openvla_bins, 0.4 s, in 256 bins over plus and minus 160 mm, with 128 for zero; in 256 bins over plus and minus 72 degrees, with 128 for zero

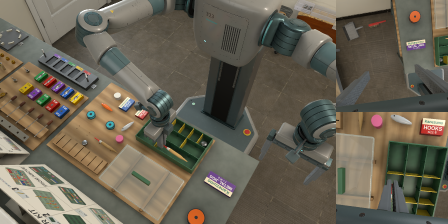R -25 122 1120, 1 57 82, 60 -66 45, 5. L 344 164 850, 2 57 82, -82 -46 34, 128. Base. Camera 1053, -1 -57 -82

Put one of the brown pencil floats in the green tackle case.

129 133 135 128 128 127 12 128 128 128 128 128 128 255 128 128 128
